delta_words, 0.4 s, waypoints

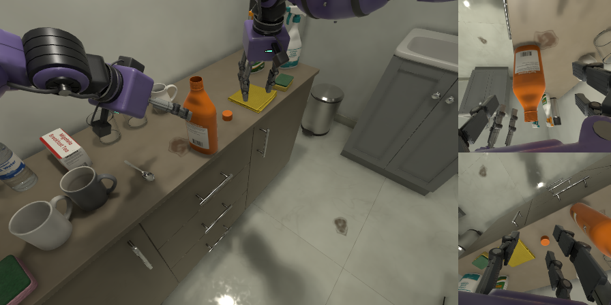R 77 332 560, -3 98 20, -99 -1 -13, 58. L -154 327 443, 33 75 58, -90 6 43, 128. Camera 1318, 0 73 68, 100 0 0

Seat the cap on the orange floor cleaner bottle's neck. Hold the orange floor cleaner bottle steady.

R left 78 down 101 away 84 tipaway 6 ccw 2 tipleft 1 L right 35 down 67 away 26 tipaway 14 cw 10 tipright 4
